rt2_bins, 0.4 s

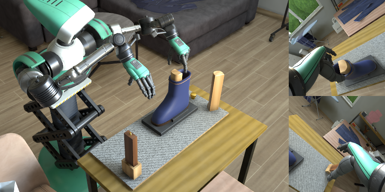R 544 -31 377, 0 0 -100, 100 0 0, 96, tips 15 -12 123, 21 106 124, 4 106 125, -13 107 122, -28 104 102. L 531 271 314, -1 -5 -100, -99 11 0, 54, tips 15 0 124, 15 -95 126, 6 -43 71, -10 -41 62, -21 -39 56. Camera 1219 -923 1239, -46 63 -63, 80 59 0

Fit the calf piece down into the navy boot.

0 128 128 128 128 128 128 0 128 128 128 128 128 128 128 128 128 128 128 128 128 128 128 154 156 134 131 129 179 114 128 127 128 128 130 128 128 128 129 128 128 129 128 128 130
